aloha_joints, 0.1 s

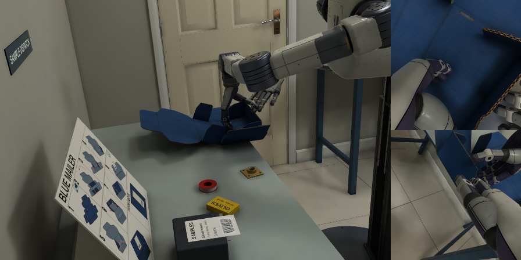R joints -34 25 15 139 51 -73 -34, 292 -241 838, 2 3 -100, 73 69 3, 28, tips 55 104 74, 27 143 97, 4 150 106, -16 140 104, -41 126 81. L joints 71 -4 -94 75 73 -84 72, 417 -137 853, -61 10 -79, -78 12 62, 96, tips 15 17 120, 21 -112 121, 3 -111 122, -13 -112 118, -28 -109 99. Torso joints 723. Base. Camera 513 1348 1440, 6 -92 -39, -100 -2 -9
[1.243, -0.075, -1.634, 1.309, 1.280, -1.469, 1.254, 1.00, 0.015, 0.017, 0.120, 0.021, -0.112, 0.121, 0.003, -0.111, 0.122, -0.013, -0.112, 0.118, -0.028, -0.109, 0.099, -0.597, 0.430, 0.262, 2.429, 0.896, -1.278, -0.591, 0.29, 0.055, 0.104, 0.074, 0.027, 0.143, 0.097, 0.004, 0.150, 0.106, -0.016, 0.140, 0.104, -0.041, 0.126, 0.081, 0.723, 0.000, 0.000, 0.000]

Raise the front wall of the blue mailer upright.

[1.203, -0.049, -1.638, 1.400, 1.153, -1.457, 1.323, 1.00, 0.014, 0.017, 0.120, 0.021, -0.112, 0.121, 0.006, -0.124, 0.119, -0.013, -0.112, 0.118, -0.028, -0.109, 0.098, -0.584, 0.435, 0.259, 2.420, 0.901, -1.281, -0.589, 0.29, 0.055, 0.104, 0.074, 0.027, 0.143, 0.096, 0.004, 0.153, 0.102, -0.018, 0.147, 0.096, -0.040, 0.123, 0.085, 0.723, 0.000, 0.000, 0.000]
